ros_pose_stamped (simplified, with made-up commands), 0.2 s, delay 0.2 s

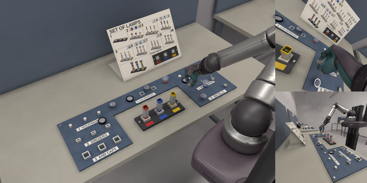R 452 -227 87, 0 0 -100, 97 -25 0, 6, tips 15 31 124, 15 60 125, 7 44 65, -10 41 57, -21 40 52. Camera -89 574 962, 55 -46 -70, -67 -75 -3
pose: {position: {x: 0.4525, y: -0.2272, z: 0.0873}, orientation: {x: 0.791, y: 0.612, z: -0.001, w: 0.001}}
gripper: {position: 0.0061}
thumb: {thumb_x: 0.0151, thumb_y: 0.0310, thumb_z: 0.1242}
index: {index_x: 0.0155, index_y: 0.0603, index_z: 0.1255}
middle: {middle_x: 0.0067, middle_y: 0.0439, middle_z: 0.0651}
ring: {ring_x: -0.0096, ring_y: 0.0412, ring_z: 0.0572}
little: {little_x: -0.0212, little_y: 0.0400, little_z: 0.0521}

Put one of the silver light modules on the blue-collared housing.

pose: {position: {x: 0.4636, y: -0.1186, z: 0.1295}, orientation: {x: 0.751, y: 0.660, z: -0.001, w: -0.001}}
gripper: {position: 0.0000}
thumb: {thumb_x: 0.0163, thumb_y: 0.0416, thumb_z: 0.1213}
index: {index_x: 0.0172, index_y: 0.0503, index_z: 0.1222}
middle: {middle_x: 0.0066, middle_y: 0.0443, middle_z: 0.0630}
ring: {ring_x: -0.0101, ring_y: 0.0418, ring_z: 0.0564}
little: {little_x: -0.0213, little_y: 0.0412, little_z: 0.0510}
